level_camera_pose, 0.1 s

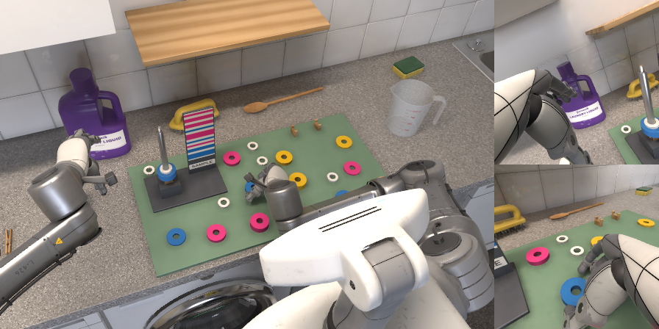R 46 1023 772, -50 82 28, 49 0 87, 36, tips 13 14 126, 16 87 128, 7 47 80, -11 43 71. L -311 809 661, 13 91 40, 34 34 -88, 104, tips 9 10 133, 25 -112 135, 6 -113 135, -11 -113 131. Camera 1054, 2 77 64, 100 -3 0
R511756443450582528549500587036t500500500i500500500m500500500r500500500 L422702415513591540534534412104t500500500i500500500m500500500r500500500

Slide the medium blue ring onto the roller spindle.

R512758443450582528549500587033t500503497i500497497m500501500
